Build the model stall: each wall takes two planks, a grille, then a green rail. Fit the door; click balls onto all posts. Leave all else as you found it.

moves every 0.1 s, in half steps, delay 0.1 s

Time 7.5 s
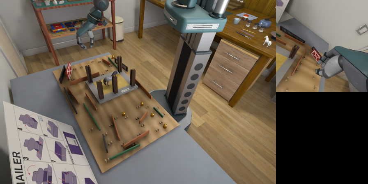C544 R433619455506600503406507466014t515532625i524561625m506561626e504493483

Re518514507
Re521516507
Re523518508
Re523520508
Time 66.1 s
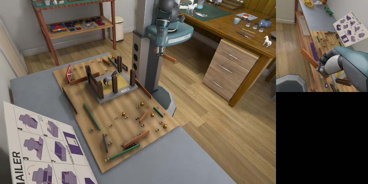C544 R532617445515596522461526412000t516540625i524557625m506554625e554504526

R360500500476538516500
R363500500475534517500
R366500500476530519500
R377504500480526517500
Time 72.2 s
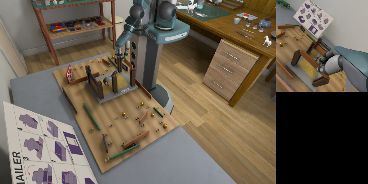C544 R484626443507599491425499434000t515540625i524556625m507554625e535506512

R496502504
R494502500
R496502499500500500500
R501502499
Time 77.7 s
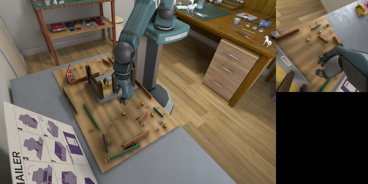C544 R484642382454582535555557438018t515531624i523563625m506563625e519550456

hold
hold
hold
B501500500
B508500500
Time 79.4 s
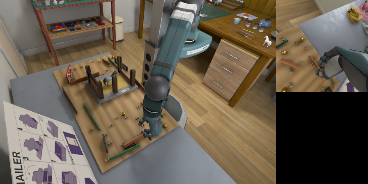C544 R512643341454582534554557438018t515531624i523563625m506563625e548550415

hold
hold
hold
hold
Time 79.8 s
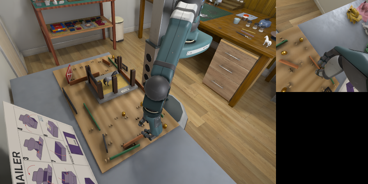C544 R511643342454582534554556438018t515531624i523563625m506563625e547550416

R500500500
hold
hold
hold
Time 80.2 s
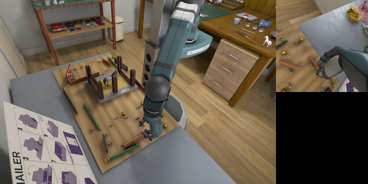C544 R512643342454582534554556438018t515531624i523563625m506563625e547550415

R500520500
R500536503
R499530501
hold
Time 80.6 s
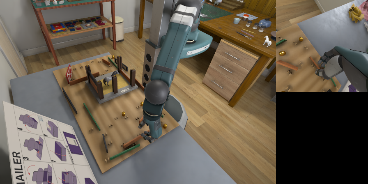C544 R512648342454582534554556438018t515531624i523563625m506563625e547552415

hold
hold
R503516500501498499500
R503532500
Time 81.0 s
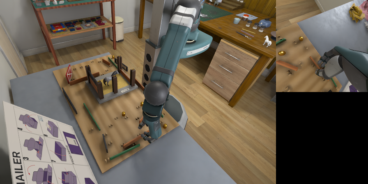C544 R511648342454582534554556438018t515531624i523563625m506563625e547552414

R503540500
R500536500500500500500
R501530501
R500524500
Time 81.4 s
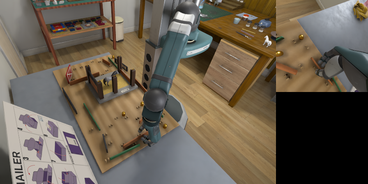C544 R512657342454582535555557439018t515531624i523563625m506563625e546557412

R500516500
R500506500
hold
Rt500505500i501496500m500496500
hold
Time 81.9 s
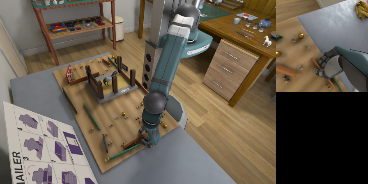C544 R512659342454582535555557439017t515531624i523562625m506563625e546558412

Ri500496500
Rt500504500i500495500m500496500
Rt500504500
Ri500495500m500496500
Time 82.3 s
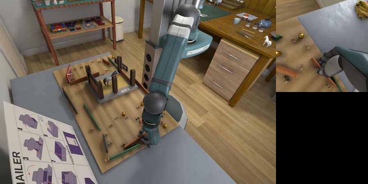C544 R512659342454582535555557439008t515536624i524558625m506559625e546558412

Rt500500501i499500500m500496500
Rt500499500m500496501
Rt500502499i499498499m500501500
Rt501509497i500495499m500499499
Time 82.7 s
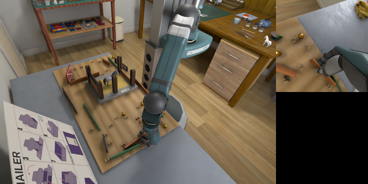C544 R512659342454582535555557439005t515536625i523556625m506554626e546558412

Rt501514495i499493498m500497497
Rt501516495i499492497m500494497
Rt501514495i498491497
hold
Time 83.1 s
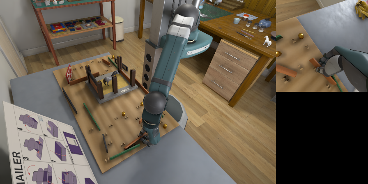C544 R512659342454582535555557439001t515539624i524555626m506555625e546558412

hold
R499476501t502518493i497489496m499491496
R497454506500502500500t502519492i497489495m499491495
R489444528497510500500
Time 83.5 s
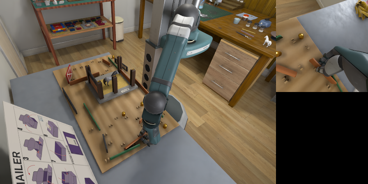C544 R512657342454582535555557439001t515539624i524555626m507555625e546557412

R481450554494518500500
R470462579490528502500
R464474594490534502500
R463482598490536502500
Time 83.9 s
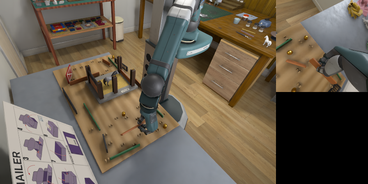C544 R508647355459583537544554428000t515540624i523555625m507555625e545539424

R466484589490534502500
R474486572492528500500
R481490551494520500500
R488496527497510500500
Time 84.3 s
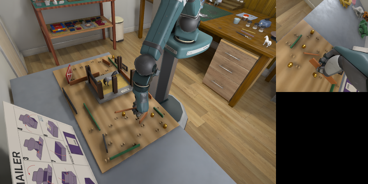C544 R502644372467586539526549417000t515540624i523555625m507555625e544529434

R494498509500504500500
R499500501
hold
B501500500
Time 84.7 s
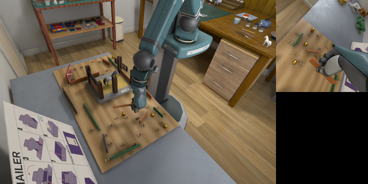C544 R501643374468586540523548416000t515540624i523555625m507555625e544529435

B509500500
B522500500
B532500500
B529500500
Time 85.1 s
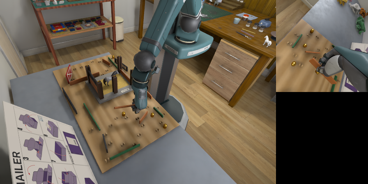C544 R504643369468586540524548416000t515540624i523555625m507555625e548529428

B516500500
hold
hold
hold
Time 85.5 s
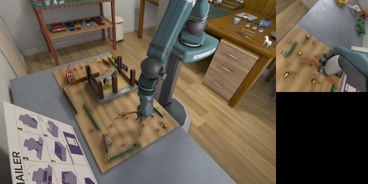C544 R508643364468586540524548416000t515540624i523555625m507555625e550529425

hold
hold
hold
R500474503500502500500t503518493i498489496m499490495
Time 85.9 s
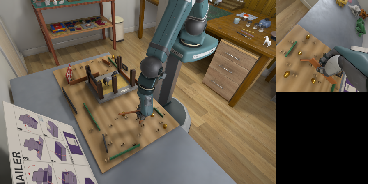C544 R508643364468586540524548416000t515540624i523555625m507555625e550529425

R497448511497506500500
R489434540492518503500
R479436572486532503500
R473444599480546503500
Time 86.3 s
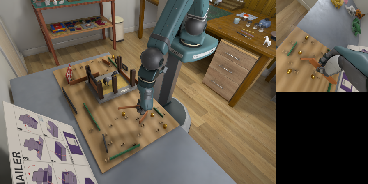C544 R506633370470587539516545412000t515539624i524555626m507555625e554520435

R470452613477554503500
R467456619476558504500
R464458622476560504500
R466458623475562503500
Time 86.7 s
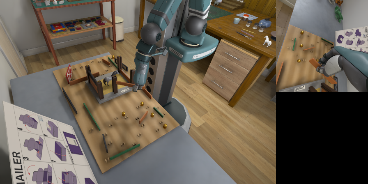C544 R502625389481592534483531407000t515539624i524555626m507555625e559511450

R464458625475562506500
R463458626475562506500
R464464625475562506500
R467490613476556507500
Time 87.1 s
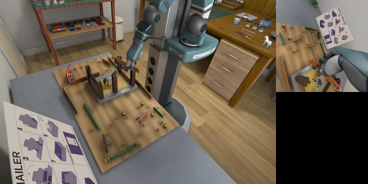C544 R496615417491597520438511422000t515539624i524555626m507555625e573504471

R473518596482548507500
R481540562489530503500
R489548528496512501500
R494534511
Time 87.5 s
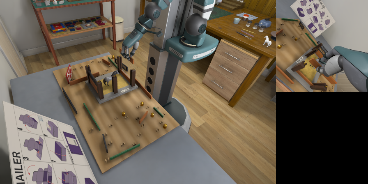C544 R492619432492599511418500442000t515539624i524555626m507555625e572504472

R497514506501500501500
hold
hold
hold
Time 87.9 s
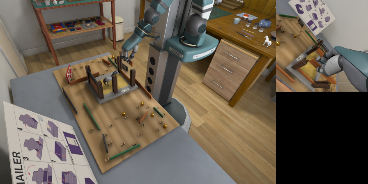C544 R492622433491599511418499442000t515539624i524555626m507555625e571504471

hold
R499510501
R497520500501500499500
R497522500
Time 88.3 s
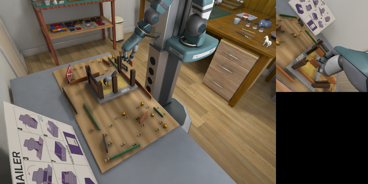C544 R491623433491599511418499442000t515539624i524555626m507555625e570504471

R500514500
R501510501
R500508500
R503506497
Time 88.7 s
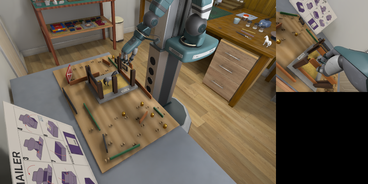C544 R491627433492599511418500442000t515539624i524555626m507555625e567505470

R507504496499500499500t504518493i497488495
R503502494
R497502494
R497504497
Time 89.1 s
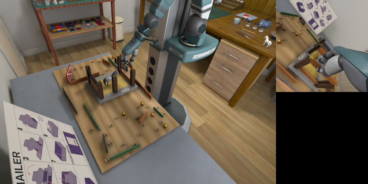C544 R492627432493599511418500442000t515539624i523555626m507555625e566505469

R500506503
hold
R500502500500500500500
R500500500
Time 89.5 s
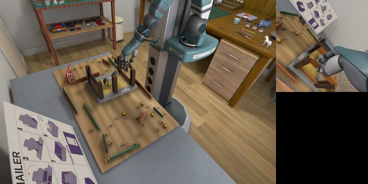C544 R491628433493599511418500442000t516539624i523554625m507554624e565505469

hold
R500502500
R500514500
R501526501
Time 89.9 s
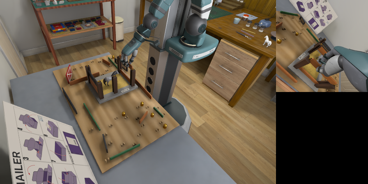C544 R491629433493599511418500442000t516539624i523554625m507554624e565505469

R501538501
R500546500
R500554500
R500554500
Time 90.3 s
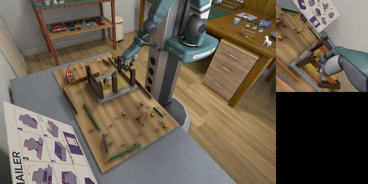C544 R492637433493599511418500442000t516539624i523554625m507554624e555509464

R500546500
R500532500
R500520500
R500512500t502514495i499491496m499493496
